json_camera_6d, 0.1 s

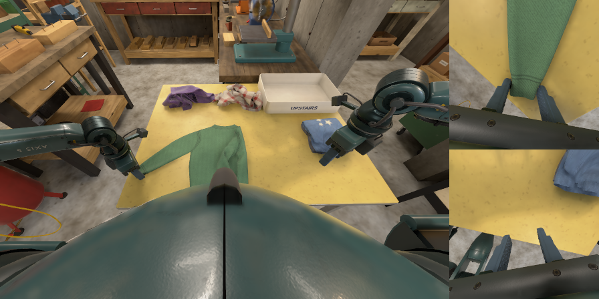R 302 22 433, 0 59 81, 88 -39 28, 45. L -312 77 550, 0 58 81, 61 64 -46, 46. Base. Head 0 54. Camera 1323, 0 -58 -81
{"right": {"position": [0.302, 0.022, 0.433], "rotation": [-0.482, -0.710, 0.513, 0.876, -0.392, 0.282], "gripper": 0.045}, "left": {"position": [-0.312, 0.077, 0.550], "rotation": [0.790, -0.497, 0.360, 0.613, 0.641, -0.461], "gripper": 0.046}, "base": [0.000, 0.000, 0.000], "head": [-0.001, 0.948]}

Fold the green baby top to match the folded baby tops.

{"right": {"position": [0.302, 0.022, 0.434], "rotation": [-0.482, -0.710, 0.514, 0.876, -0.392, 0.282], "gripper": 0.045}, "left": {"position": [-0.311, 0.079, 0.550], "rotation": [0.790, -0.496, 0.360, 0.613, 0.641, -0.461], "gripper": 0.036}, "base": [0.000, 0.000, 0.000], "head": [-0.001, 0.947]}
